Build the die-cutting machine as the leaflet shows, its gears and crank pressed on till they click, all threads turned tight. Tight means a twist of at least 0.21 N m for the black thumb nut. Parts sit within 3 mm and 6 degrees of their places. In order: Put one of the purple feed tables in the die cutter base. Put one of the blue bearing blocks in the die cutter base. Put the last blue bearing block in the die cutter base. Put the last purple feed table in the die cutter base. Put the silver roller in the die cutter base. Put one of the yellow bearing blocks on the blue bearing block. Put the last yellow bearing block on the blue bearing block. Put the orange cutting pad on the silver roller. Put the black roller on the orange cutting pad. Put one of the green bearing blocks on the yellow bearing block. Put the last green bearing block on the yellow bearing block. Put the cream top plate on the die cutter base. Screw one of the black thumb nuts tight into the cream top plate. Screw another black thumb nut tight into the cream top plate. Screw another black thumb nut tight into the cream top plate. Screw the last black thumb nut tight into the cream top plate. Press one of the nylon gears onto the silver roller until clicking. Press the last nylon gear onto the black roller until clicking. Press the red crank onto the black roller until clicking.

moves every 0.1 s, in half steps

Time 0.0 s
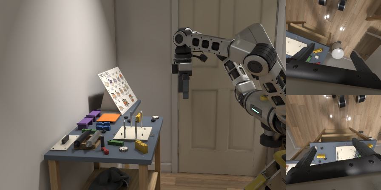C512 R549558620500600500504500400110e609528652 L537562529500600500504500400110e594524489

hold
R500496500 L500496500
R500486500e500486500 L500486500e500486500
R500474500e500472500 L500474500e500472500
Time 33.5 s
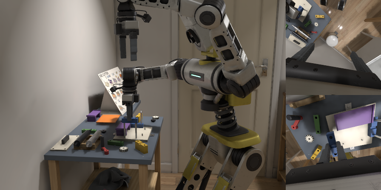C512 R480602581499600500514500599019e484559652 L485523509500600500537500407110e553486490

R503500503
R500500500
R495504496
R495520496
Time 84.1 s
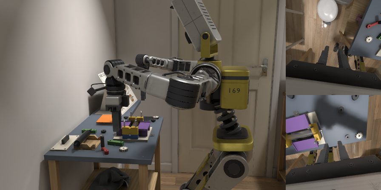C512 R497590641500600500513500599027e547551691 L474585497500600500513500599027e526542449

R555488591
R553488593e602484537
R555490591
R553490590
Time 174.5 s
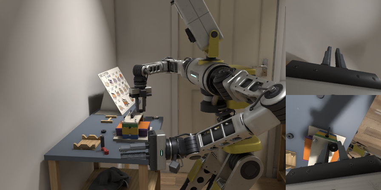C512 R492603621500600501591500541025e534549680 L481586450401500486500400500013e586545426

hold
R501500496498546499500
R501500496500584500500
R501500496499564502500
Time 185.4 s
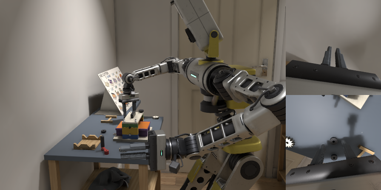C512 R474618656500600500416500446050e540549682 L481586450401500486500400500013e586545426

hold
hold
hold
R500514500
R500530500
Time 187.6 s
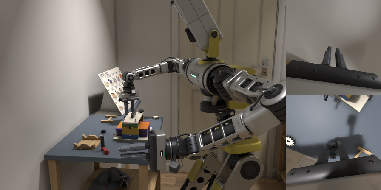C512 R474614654500600500418500443026e540548682 L481586450401500486500400500013e586545426

R508410449498464499500
R513428430498452499500
R516446415501442498500
R516464405501432498500
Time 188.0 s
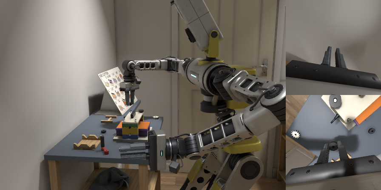C512 R477598640500600500442500419026e536549681 L481586450401500486500400500013e586545426

R517478397500428500500
R520490397498428499500
R519496394498428499500e434512467
R519498394500426500500e427512456
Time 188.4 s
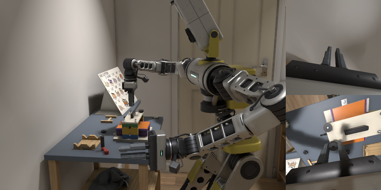C512 R480594618500600500492500400026e523552675 L481586450401500486500400500013e586545426

R519498394500426500500
R519498394498426499500
R518498396498428499500
R518498396500428500500e429494429
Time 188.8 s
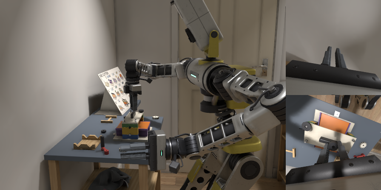C512 R484594595500600500546500411026e506556662 L481586450401500486500400500013e586545426

R517502403500432500500e437488428
R513518433499452502500
R508532465497476500500
R502524488498492499500
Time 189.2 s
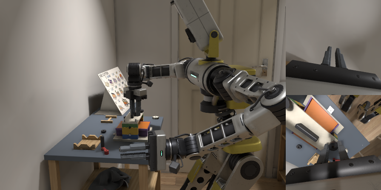C512 R487597580500600500574500433026e497556651 L481586450401500486500400500013e586545426

R500508497
hold
hold
R500504500500478500500
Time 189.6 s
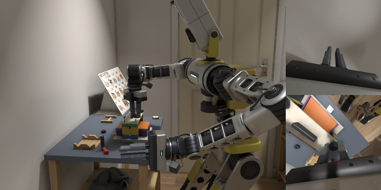C512 R487598580500600500576500435026e497556650 L481586450401500486500400500013e586545426

R500506500500454500500
R500508500500444500500
R500510503499448502500
R500516503499466502500
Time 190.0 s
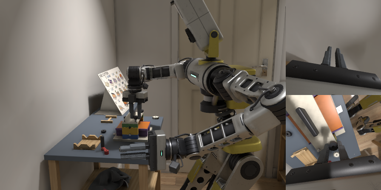C512 R487600580500600499595500468026e498557651 L481586450401500486500400500013e586545426

R500518500500496500500
R500518500501548498500
R500508500501596498500
R502504501500618500500
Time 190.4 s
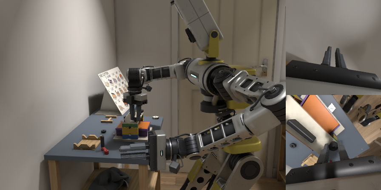C512 R487602580500600500573500431026e498559651 L481586450401500486500400500013e586545426

R502504501500624500500
R502504501500624500500
R502504501500624500500
R502504501500624500500
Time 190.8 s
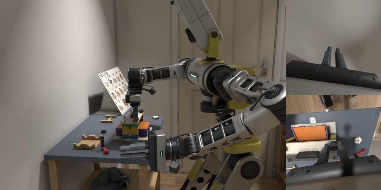C512 R487602580499600500492500400026e498560650 L481586450401500486500400500013e586545426

R502504501500624500500
R502504501498624499500
R502504501498624499500e502502501
R502504501500624500500
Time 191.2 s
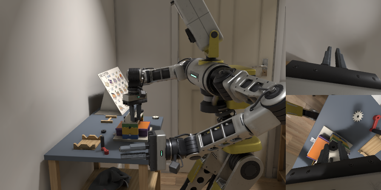C512 R487602580500600500417500444026e498561650 L481586450401500486500400500013e586545426

R500504500500626500500e500496503
R500504500500626500500e499488504
R500504500500624500500
R500504500500624500500
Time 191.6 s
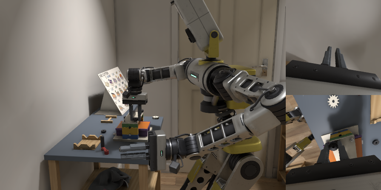C512 R487602580500600501405500530026e498560650 L481586450401500486500400500013e586545426

R500504500500624500500
R500504500500624500500
R500504500500624500500
R499504502500626500500
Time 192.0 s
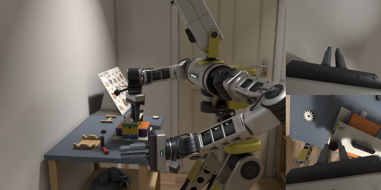C512 R487602580500600500464500593026e498562650 L481586450401500486500400500013e586545426

R499504502500626500500e503504503
R499504502500624500500e501484506
R500504503500624500500
R500504503500626500500
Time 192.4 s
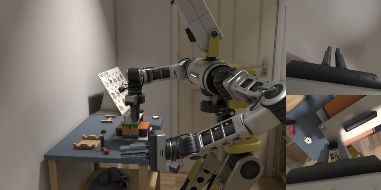C512 R487602580500600500551500586026e498561650 L481586450401500486500400500013e586545426

R500504503500626500500e502504501
R500504503500624500500
R500504503500616500500
R500504503500574500500
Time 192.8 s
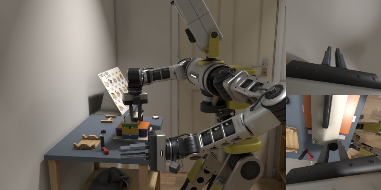C512 R487603580500600499598500520026e498562650 L481586450401500486500400500013e586545426

R500504503500530500500
hold
hold
R500504503500452500510
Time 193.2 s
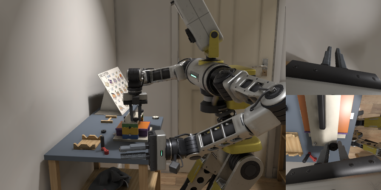C512 R487603580500600499598500518026e498562650 L481586450401500486500400500013e586545426

R500504503500402500507
R500504503500380500500
R500500500500378500500
R500500500500378500500e497486497
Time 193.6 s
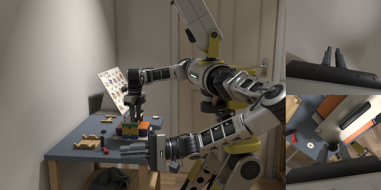C512 R487603580501600500549500587033e498561650 L481586450401500486500400500013e586545426

R500500500499380502500
R498498499499380502500
R500500500500378500500
R500500500500378500500
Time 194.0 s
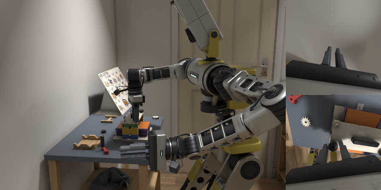C512 R487603580501600500463500593033e498559650 L481586450401500486500400500013e586545426

R500500500500378500500
R500498500500378500500
R498500499500378500500
R500500500500380500500
